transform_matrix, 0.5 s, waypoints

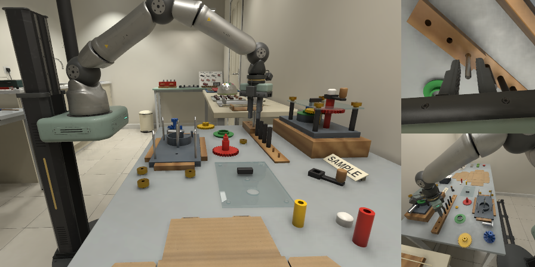R 688 -79 871, 0 0 -100, 71 -71 0, 22. Base. Camera 441 -856 1029, 5 96 -28, 100 -5 -1
matrix: 0.706 0.708 0.001 0.688 0.708 -0.706 0.001 -0.079 0.001 0.000 -1.000 0.871; gripper: 0.022
base: 0.000 0.000 0.000

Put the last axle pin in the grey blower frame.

matrix: 0.706 0.709 0.001 0.687 0.709 -0.706 0.001 -0.079 0.002 0.000 -1.000 0.864; gripper: 0.000
